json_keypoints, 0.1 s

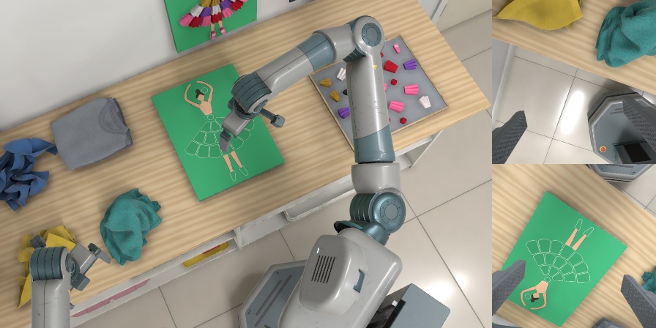R 492 -228 1123, 14 0 -99, 4 100 0, 128. L 561 324 1104, 0 0 -100, 0 -100 0, 128. Base. Camera 118 228 2479, 21 -27 -94, -81 -59 -1
{"right": {"points": [475.4, -227.5, 1241.7, 489.0, -301.7, 1122.6, 495.4, -153.9, 1123.2]}, "left": {"points": [561.0, 324.1, 1223.6, 560.8, 249.9, 1103.7, 560.6, 397.9, 1103.5]}, "base": [0.0, 0.0, 0.000]}

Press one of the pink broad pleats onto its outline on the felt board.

{"right": {"points": [446.1, -294.4, 1251.7, 478.3, -371.9, 1138.5, 493.7, -224.7, 1138.8]}, "left": {"points": [560.6, 323.8, 1223.7, 560.6, 249.8, 1103.8, 560.4, 397.8, 1103.7]}}
